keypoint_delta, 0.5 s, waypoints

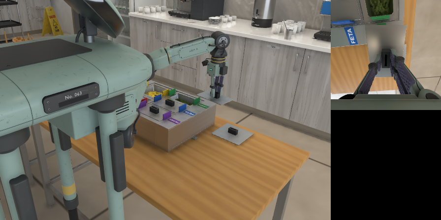R 243 542 1289, 1 100 0, 75 0 66, 19. Base. Camera 750, 1 44 90, 100 -2 0

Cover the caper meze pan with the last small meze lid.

R377487602515500512483501489 B500500500
